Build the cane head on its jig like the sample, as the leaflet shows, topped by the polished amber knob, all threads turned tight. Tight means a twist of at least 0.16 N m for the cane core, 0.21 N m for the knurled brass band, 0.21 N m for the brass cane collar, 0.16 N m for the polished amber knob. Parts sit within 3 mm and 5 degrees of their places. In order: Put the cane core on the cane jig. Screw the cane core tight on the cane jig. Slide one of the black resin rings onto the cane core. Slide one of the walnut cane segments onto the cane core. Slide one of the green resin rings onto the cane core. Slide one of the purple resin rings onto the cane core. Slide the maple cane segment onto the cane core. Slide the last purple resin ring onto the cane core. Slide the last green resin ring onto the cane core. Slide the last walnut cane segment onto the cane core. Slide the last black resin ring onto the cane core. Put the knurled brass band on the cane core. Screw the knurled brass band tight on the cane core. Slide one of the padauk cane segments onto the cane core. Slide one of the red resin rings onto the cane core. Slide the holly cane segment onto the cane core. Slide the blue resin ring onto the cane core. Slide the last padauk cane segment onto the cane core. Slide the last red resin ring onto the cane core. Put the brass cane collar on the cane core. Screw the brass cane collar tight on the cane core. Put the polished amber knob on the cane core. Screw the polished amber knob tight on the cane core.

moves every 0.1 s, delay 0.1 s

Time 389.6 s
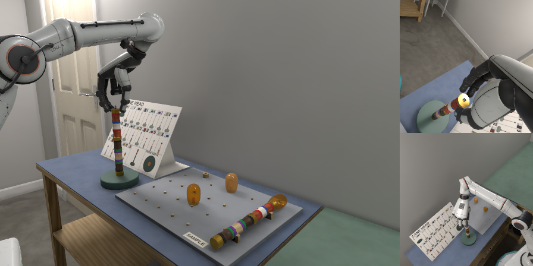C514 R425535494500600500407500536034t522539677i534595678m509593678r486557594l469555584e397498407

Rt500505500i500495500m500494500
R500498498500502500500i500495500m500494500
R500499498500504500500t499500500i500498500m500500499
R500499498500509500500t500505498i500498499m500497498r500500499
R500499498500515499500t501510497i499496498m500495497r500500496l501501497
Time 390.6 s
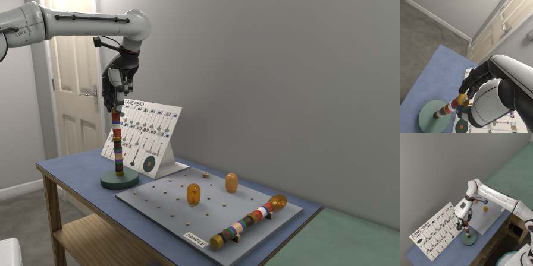C514 R425536494499600498444501583024t521544676i534589678m509589677r486557588l470557579e387489393

R498499497502536498500r500501496l500501497
R498499498502534498500
R499499498501533498500r499501496l500501497
R499499498501531498500
R499499498501529498500t503511497m499494498r500501497l500501497
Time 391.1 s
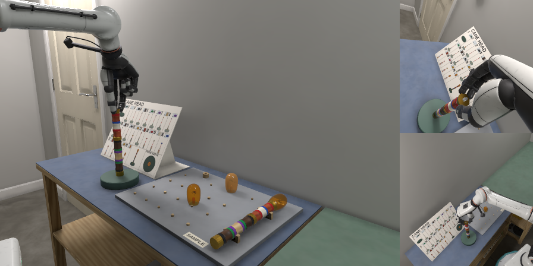C514 R424536494499600499507501600024t521544676i534589678m509589677r486558582l470558574e373485376

R499499498500528498500
R499499499500528498500r500502498
R499499499500529498500
R499499499500529498500
R499499499500532499500
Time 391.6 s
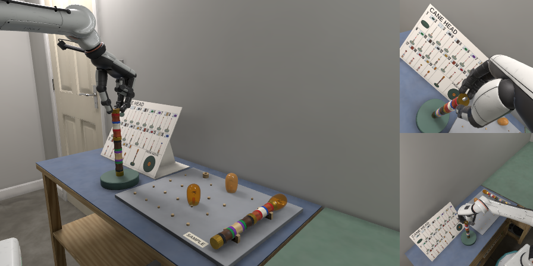C514 R424536494499600500559501581024t522544676i534590678m508589677r486560579l469559572e369485370

R499499499499536499500
R499499500499540499500
R499499500499543499500
R500499500498544499500
R500499500498542499500
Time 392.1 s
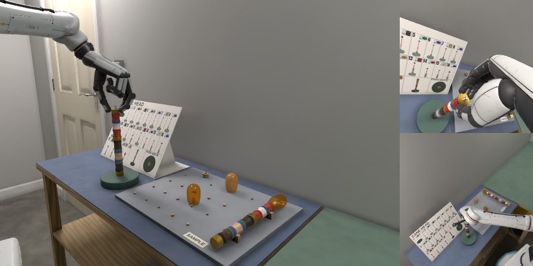C514 R424536494499600501598501519024t522544676i534590678m508589678r486560579l469559572e371485379

R500499500498539499500
R500498500498536500500
R500499500498530501500
R500499500498521501500
R500499500499511500500
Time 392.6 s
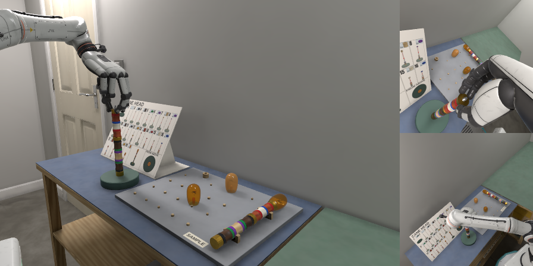C514 R424536494500600501589500455024t521544676i534590678m508588678r486560579l469559572e375491402

R500499499499503500500i499493498r499501500
hold
hold
Rt502509498i499495499m500496499
Rt501503499i499498499m500498499
R500498499500499500500t500499500i500501500m500501500
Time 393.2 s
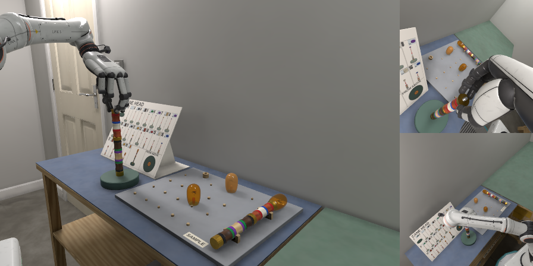C514 R424536494500600500586500450024t521544676i534590678m508589678r485561580l469559572e375493407

R500498499500498500500t500499500i500501500m500501500
R499499499500496500500t500499500i500502500m500502500
R499499498500494500500t500498500i500502500m500502500
R500499498500488500500t500495500i500505500m500506500r500499501l500499501
R500499498500481500500t500494500i500506500m500507500r501497504l501498505
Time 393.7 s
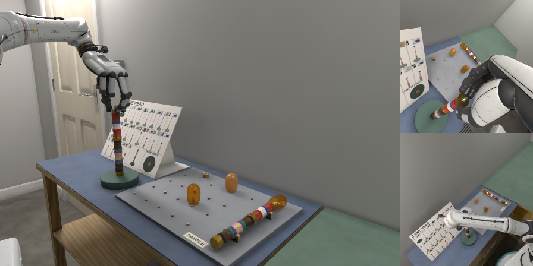C514 R424536494500600499590500457029t521541676i534592678m508591678r485561580l469559572e375492405

R500499497501472501500r500497509l500498504
R500499498501466501500t501497500i500502500m501502500r500500507l501498508
R500498498502461500500r500499504
R500499498502459500500r500500503
R500499497502457500500r500500503l501500502
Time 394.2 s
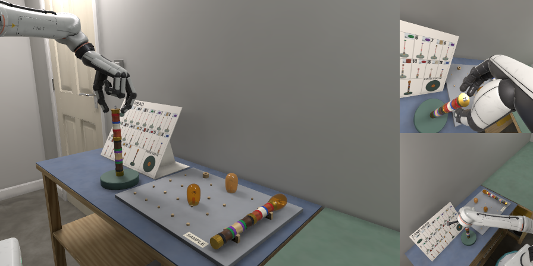C514 R424536494499600498598501518041t521536676i534598678m509598678r486558588l469556581e373486386

R500499497502457501500r500500503l501500503
R501498497502460501500r500500503
R501498498503464501500r500500503
R501498499503468501500r500499502
R501498498503471500500
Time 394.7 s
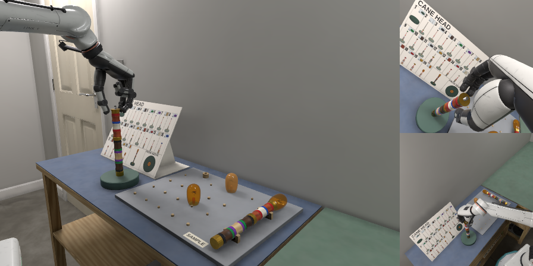C514 R424536494500600498560502580041t521535676i534598678m509598678r486558593l470556584e370485371

R501499498502472500500
R501499498501473501500
R502500499501473502500
R501500499501472502500
R501499499501470501500
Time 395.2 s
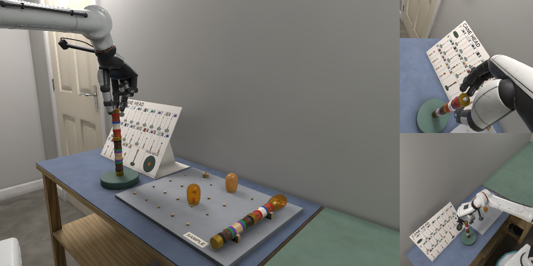C514 R424536494501600499510501600041t521535676i534598678m509598678r486557594l470556584e371485373

R501499499500468501500
R501500500500467502500
R501500500500465502500
R501499499500464502500
R501499499499464502500
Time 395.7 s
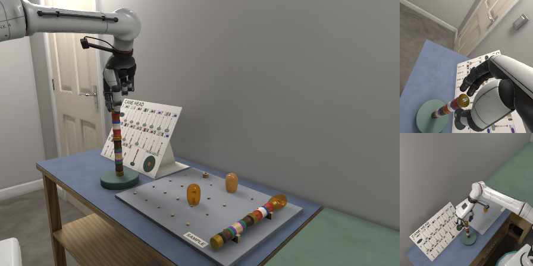C514 R424535494501600500448500586041t521535676i534598678m509598678r486557594l470556584e381487386

R501500499499464502500
R501500500498466502500
R500500500498473502500
R499500500498481501500
R499499499498490501500
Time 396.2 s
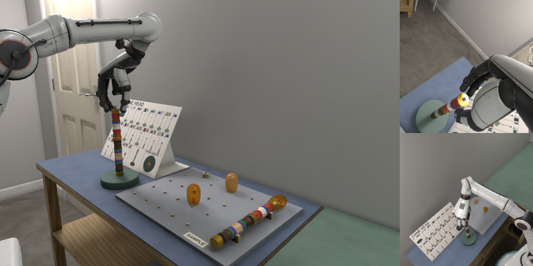C514 R425536494501600501409500541041t521535676i534598678m509598678r486557594l470556584e395495404

hold
R500500498
hold
R500499498500500500500t500501500i500497500m500497500
Rt500504500i500495500m500495500
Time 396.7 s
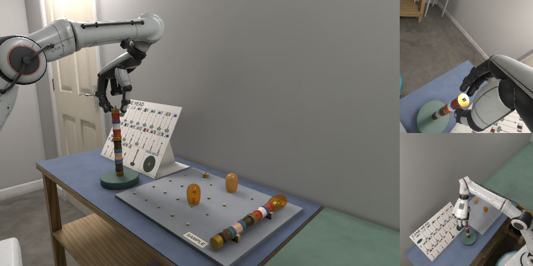C514 R425536494500600499407500536041t521535676i534598678m509598678r486557594l470556584e398498408

R499498497500501500500m500495500
R499498497i500495500m500495500
R500499498501501500500t500503500i500495500m500495500
R500499498500502500500i500495500m500495500
R500499498500504500500t500503500i500495500m499500500
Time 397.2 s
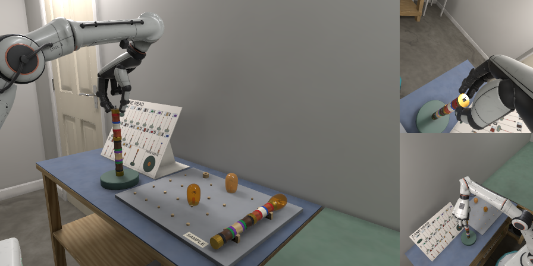C514 R425536494500600500407500538029t522540676i534590678m509590678r486557594l470556584e397497407

R500499498500509500500t500503501i499500500m500501500
R500499498500515500500t500504500m500501499
R500500498501524499500t500502499i499497499m500496499
R500500498501533499500t500505498i499493498m500493498r500501497l500500498
R499498498501537499500t501509497i499490498m500492498r500500496l501500496
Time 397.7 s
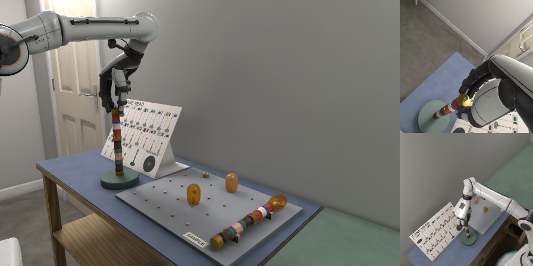C514 R425536494499600498423501564026t521543676i534589678m509590678r486557594l470556584e393493400

R500498498502538498500t502510498i499492498r500500496
R500498498502537498500r500500496l501501496
R499498497502536498500r500500496l501501496
R499499498502534498500t502510497r500501496
R499498498501533498500t503510497r500501496l500501497
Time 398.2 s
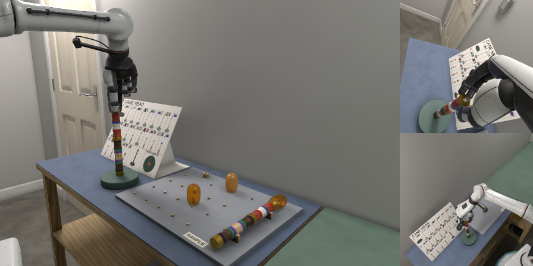C514 R424536494499600498482501598024t520543676i534587678m509589678r486557587l470557578e378486382

R500498498501531498500r500501496l500501497
R500499498501529498500
R499498498501529498500r499501497l500501497
R499498498500528498500
R499499498500529498500
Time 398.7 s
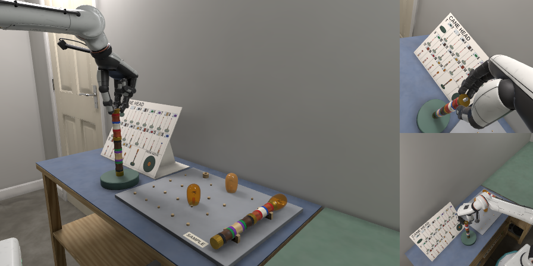C514 R424536494499600499539501592024t520543676i534587678m509589678r486558582l470559574e370485371

R500498498500530498500t505510498m499493497r500502498l500501499
R500498498500532499500
R500498498500535499500
R500498498499540498500r499502499
R500497499499545498500
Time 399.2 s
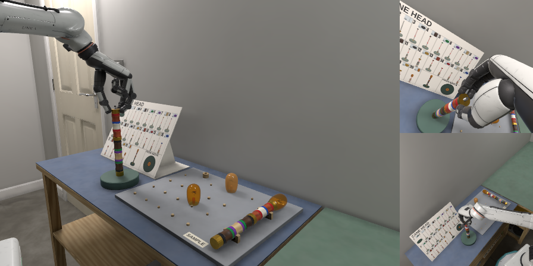C514 R424536494499600501585501552023t521544676i534588678m509589678r486560580l469560572e370485372

R499497500499545499500
R499497500498542500500
R500497499498539500500
R500498500498537500500
R499499500498530500500
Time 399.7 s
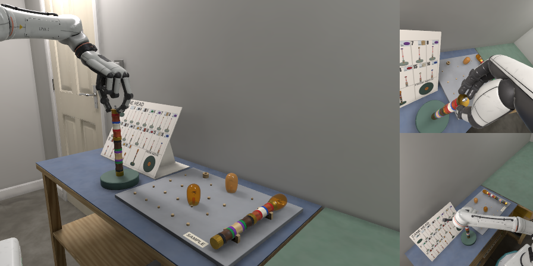C514 R424536494500600502597500475024t521543676i534588678m509589678r485561579l469560572e373488393

R499500500498521501500
R499500499498512501500t507510498
Rt505508498i498494498m500494498
Rt504509498i498493498
Rt504510498m500493498
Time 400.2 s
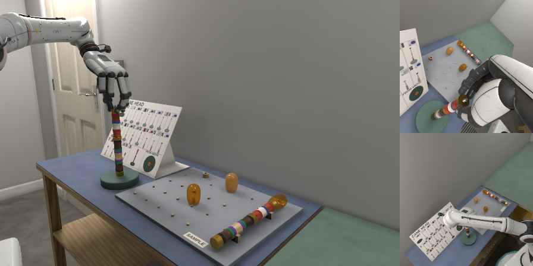C514 R424536495500600500586500449024t522543676i534587678m509589678r485561579l469560572e376493407

Rt503508498i499494498m500494498
Rt501503499i500498499m500498499
Rt500499500i500501500m500501500
R498500498500499500500t500499500m500501500
R499500498500498500500t500498500i499502500m500502500
R499500498500496500500t500497500i500502500m500502500
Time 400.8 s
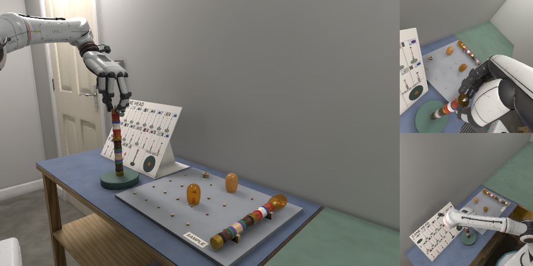C514 R424536494500600500587500450027t522542676i535590678m509591678r485561579l469560572e376493407

R499500499500494501500t500494500i500506500m500506500r500499501l500499501
R499499498500488500500i500509500m500506500r500498506l501497504
R500499498501482500500r500498505l502495506
R500498498501473500500i499503500r500498509l500499506
R500498498501466500500r500500506l500499504
